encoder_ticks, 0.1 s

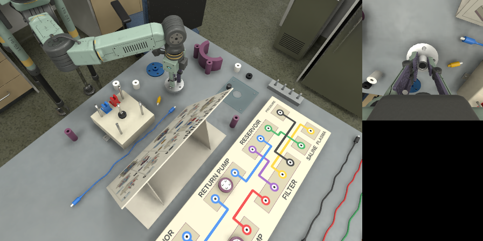R joints 20 103 -85 71 -79 99 -143, 811 174 43, 0 0 -100, 26 -97 0, 21. Torso joints 602. Base. Camera 1197 -261 783, -29 37 -88, 76 65 3
2274,3223,1083,2854,1148,3174,424,21,602,0,0,2048

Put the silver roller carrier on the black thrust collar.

2287,3254,1105,2838,1169,3208,408,1,602,0,0,2048
